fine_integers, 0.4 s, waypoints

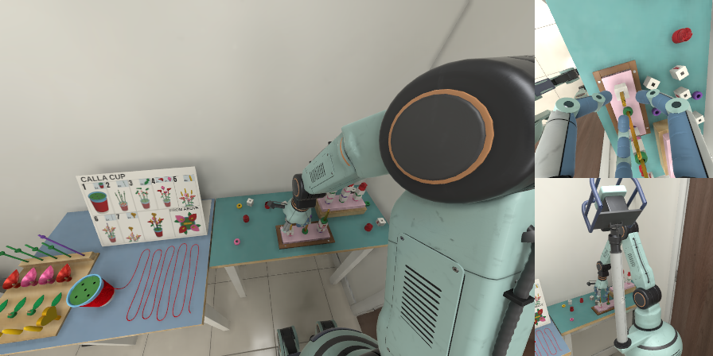R 387 62 913, 13 6 -99, 69 -72 5, 40, tips 0 -28 146, 24 14 147, -24 14 147. Base. Camera 53 199 1523, 69 -9 -72, -13 -99 0
38691,6210,91322,-28940,-11773,-2311,3980,0,-2787,14640,2429,1390,14652,-2427,1368,14670,0,0,0

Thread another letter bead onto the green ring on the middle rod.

44875,791,101261,-28945,-12744,-1935,3831,0,-2739,14649,2335,1400,14652,-2355,1383,14688,-20,-16,-1
